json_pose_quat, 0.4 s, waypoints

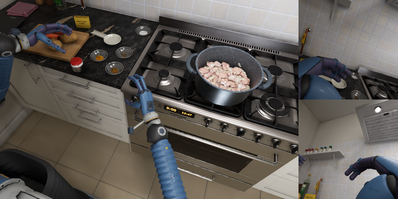R 608 -278 989, 48 85 -23, 51 -6 86, 98, tips 15 -15 141, 24 97 143, 6 98 142, -9 32 70. L 665 41 1128, 35 -86 -37, -94 -32 -15, 108, tips 15 20 141, 23 -103 142, 6 -103 142, -10 -103 137. Camera 80 -557 1690, 58 20 -79, 35 -94 2
{"right": {"position": [0.608, -0.278, 0.989], "rotation": [0.006, 0.376, 0.687, 0.621], "gripper": 0.098, "thumb": [0.015, -0.015, 0.141], "index": [0.024, 0.097, 0.143], "middle": [0.006, 0.098, 0.142], "ring": [-0.009, 0.032, 0.070]}, "left": {"position": [0.665, 0.041, 1.128], "rotation": [0.274, 0.647, -0.516, 0.490], "gripper": 0.108, "thumb": [0.015, 0.020, 0.141], "index": [0.023, -0.103, 0.142], "middle": [0.006, -0.103, 0.142], "ring": [-0.010, -0.103, 0.137]}}

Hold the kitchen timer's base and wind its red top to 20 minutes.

{"right": {"position": [0.629, -0.178, 0.997], "rotation": [-0.107, 0.473, 0.652, 0.583], "thumb": [0.015, -0.016, 0.141], "index": [0.024, 0.098, 0.142]}, "left": {"position": [0.687, 0.062, 1.091], "rotation": [0.123, 0.701, -0.597, 0.370], "index": [0.023, -0.103, 0.143]}}
